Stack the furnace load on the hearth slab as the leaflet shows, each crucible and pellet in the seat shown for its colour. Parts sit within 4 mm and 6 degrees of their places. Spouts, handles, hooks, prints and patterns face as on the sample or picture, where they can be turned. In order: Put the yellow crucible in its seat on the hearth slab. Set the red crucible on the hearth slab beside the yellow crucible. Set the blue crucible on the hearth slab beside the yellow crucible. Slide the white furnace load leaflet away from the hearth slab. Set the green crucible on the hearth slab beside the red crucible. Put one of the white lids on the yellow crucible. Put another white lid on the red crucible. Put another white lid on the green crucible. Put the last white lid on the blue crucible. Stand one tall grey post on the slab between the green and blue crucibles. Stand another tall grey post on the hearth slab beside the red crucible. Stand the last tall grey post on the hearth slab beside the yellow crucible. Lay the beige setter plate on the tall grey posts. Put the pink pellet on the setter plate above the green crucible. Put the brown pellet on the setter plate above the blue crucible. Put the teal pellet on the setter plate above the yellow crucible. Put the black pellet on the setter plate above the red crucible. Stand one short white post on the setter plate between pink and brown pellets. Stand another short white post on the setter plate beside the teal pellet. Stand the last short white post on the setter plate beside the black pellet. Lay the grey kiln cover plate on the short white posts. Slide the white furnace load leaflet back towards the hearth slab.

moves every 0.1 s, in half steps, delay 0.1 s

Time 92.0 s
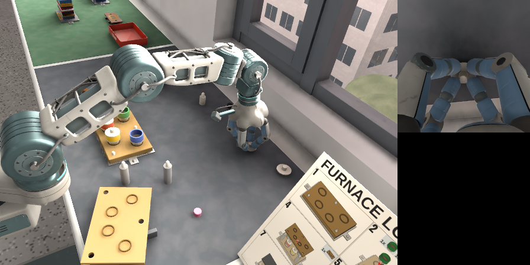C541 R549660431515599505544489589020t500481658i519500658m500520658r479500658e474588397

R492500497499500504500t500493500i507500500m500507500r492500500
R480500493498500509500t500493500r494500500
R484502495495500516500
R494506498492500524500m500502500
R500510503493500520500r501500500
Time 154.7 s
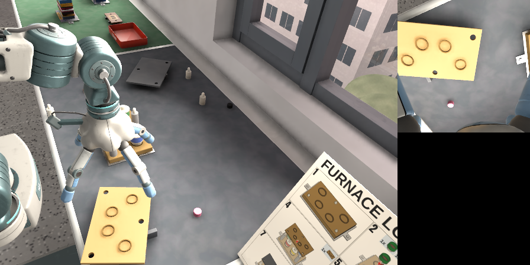C541 R463635370500600501563500578160t500384643i616500643m500616643r384500643e399553340

R514524448498508499500
R512528457498508499500
R509532464
R509532472500504500500
R504528481
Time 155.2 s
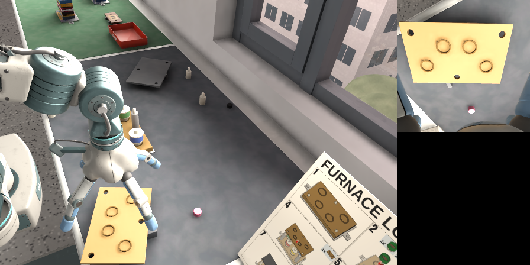C541 R466642359500600500567500574160t500384643i616500643m500616643r384500643e400553340

R503524490498502499500
R502522494
R502518497
hold
R498502499
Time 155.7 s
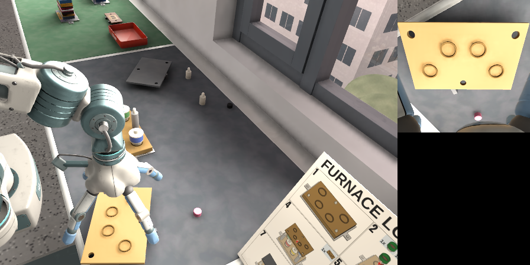C541 R466648357500600500568500574160t500384643i616500643m500616643r384500643e403553341

hold
hold
R502520501
R500542500
R500554500
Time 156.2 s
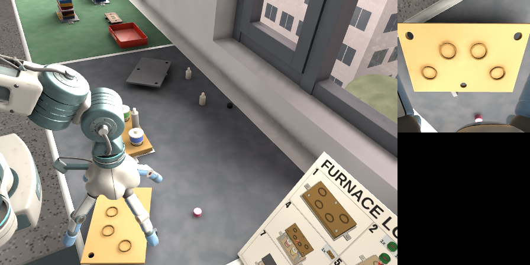C541 R466652356500600500568500574160t500384643i616500643m500616643r384500643e405553341

R500556500500502500500
R498548499
R498534499
R499516502
hold
